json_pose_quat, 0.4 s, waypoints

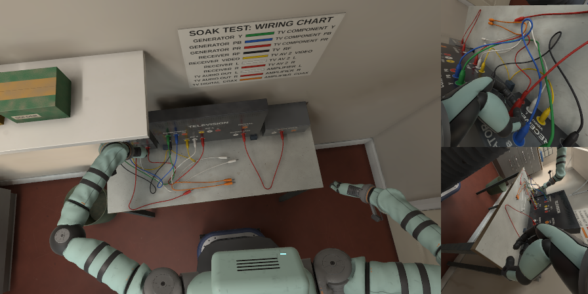R 344 -405 124, 39 -12 -91, 29 96 0, 8, tips 15 24 90, 15 54 92, 5 36 62. L 563 359 99, 37 35 -86, 0 93 38, 2, tips 14 -28 90, 16 -48 92, 6 -37 54. Base. Camera 226 63 1218, 28 -3 -96, -11 -99 0
{"right": {"position": [0.344, -0.405, 0.124], "rotation": [0.207, 0.144, 0.967, -0.030], "gripper": 0.008, "thumb": [0.015, 0.024, 0.090], "index": [0.015, 0.054, 0.092], "middle": [0.005, 0.036, 0.062]}, "left": {"position": [0.563, 0.359, 0.099], "rotation": [0.183, 0.037, 0.964, 0.189], "gripper": 0.002, "thumb": [0.014, -0.028, 0.090], "index": [0.016, -0.048, 0.092], "middle": [0.006, -0.037, 0.054]}, "base": [0.000, 0.000, 0.000]}

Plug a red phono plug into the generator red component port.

{"right": {"index": [0.015, 0.054, 0.091]}, "left": {"position": [0.573, 0.359, 0.099], "rotation": [0.185, 0.040, 0.964, 0.186], "gripper": 0.000, "thumb": [0.014, -0.033, 0.088], "index": [0.016, -0.044, 0.090]}}
